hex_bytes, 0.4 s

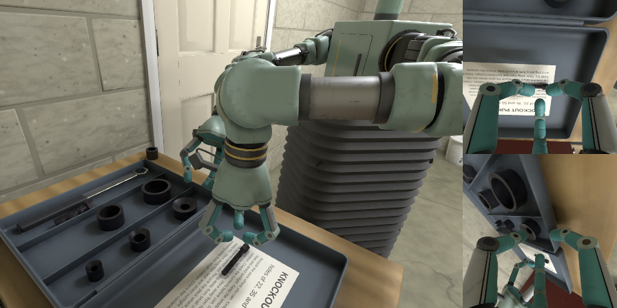R -45 305 468, -25 75 -62, 94 33 2, 46, tips 0 -32 147, 27 12 146, -27 16 146. L 28 314 318, 0 100 0, 6 0 100, 20, tips 0 19 132, 15 -8 132, -15 -9 132. Camera 1116, 2 45 89, 100 -5 0

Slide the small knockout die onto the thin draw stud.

98A5DF6077AE9496A7AD680080080084086781E8008008007E380E81F80D80CA1FD83800800800800800800800800800
